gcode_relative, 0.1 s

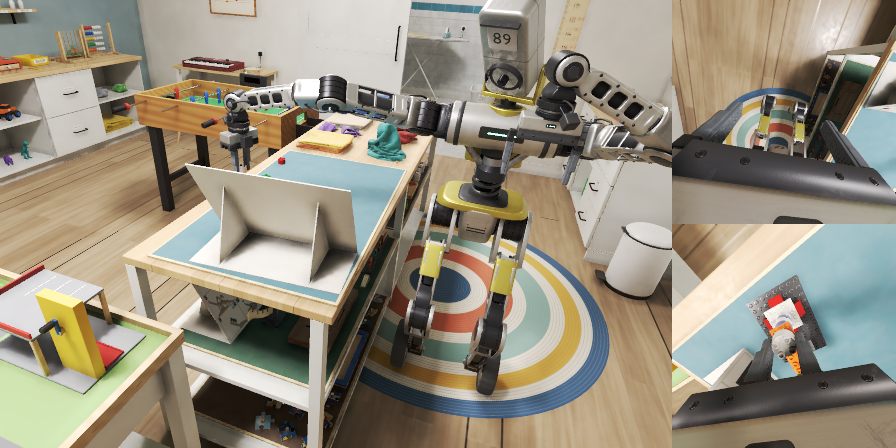R 242 -747 153, 0 0 -100, -94 35 0, 30. L 398 67 347, 0 0 -100, 0 -100 0, 110. Base. Camera 1310 -65 667, -82 -27 -50, -34 94 5

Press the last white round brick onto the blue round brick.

T1 G91 G1 X0.0 Y0.0 Z-1.5 A0.0 B0.0 C0.0 S0.1
